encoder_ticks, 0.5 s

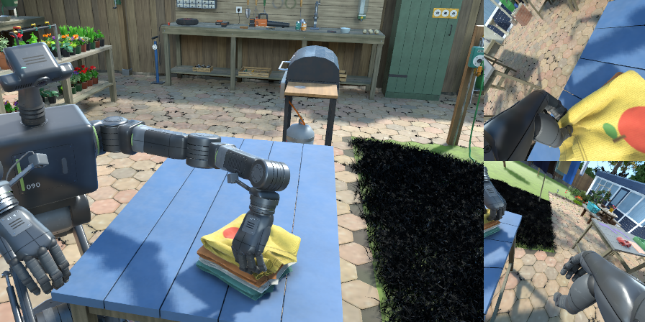R joints 113 35 -80 88 -99 71 -137, 612 -88 211, 0 18 -98, 96 28 5, 36, tips 15 22 124, 21 72 125, 4 72 125, -12 73 121, -27 74 109. L joints 102 31 -76 36 99 -89 -69, 665 325 86, -2 26 -97, -28 93 25, 7, tips 15 -34 124, 21 -56 125, 4 -56 126, -12 -51 121, -28 -53 109. Torso joints 171. Base. Camera 1277 -154 708, -74 53 -42, 58 82 2
3330,2443,1140,3051,925,2853,491,36,15,22,124,21,72,125,4,72,125,-12,73,121,-27,74,109,3212,2406,1178,2462,3173,1039,1264,7,15,-34,124,21,-56,125,4,-56,126,-12,-51,121,-28,-53,109,171,0,0,2048

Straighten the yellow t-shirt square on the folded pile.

3330,2443,1140,3051,925,2852,490,36,15,22,124,21,72,125,4,72,125,-13,72,122,-27,74,109,3217,2401,1167,2467,3159,1033,1273,7,15,-33,125,21,-58,125,4,-58,125,-13,-55,122,-28,-56,110,171,0,0,2048
